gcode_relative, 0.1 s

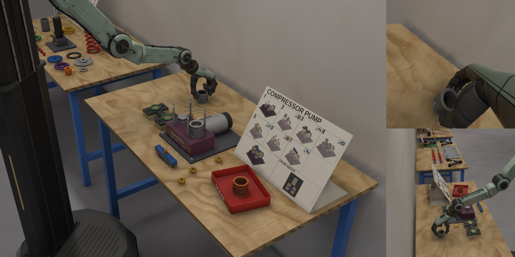R 444 570 44, 0 0 -100, 62 78 0, 54, tips 20 20 149, 31 92 150, 8 93 150, -14 48 79. Base. Camera 1029 -1315 1103, -27 80 -54, 95 31 -1

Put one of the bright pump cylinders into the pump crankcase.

G91 G1 X-0.6 Y0.2 Z-0.4 A0.0 B0.0 C0.0 S35.3
M100 (thumb) 0.0 -2.9 0.0
M100 (index) -1.0 4.7 0.0
M100 (middle) 0.0 5.6 0.0
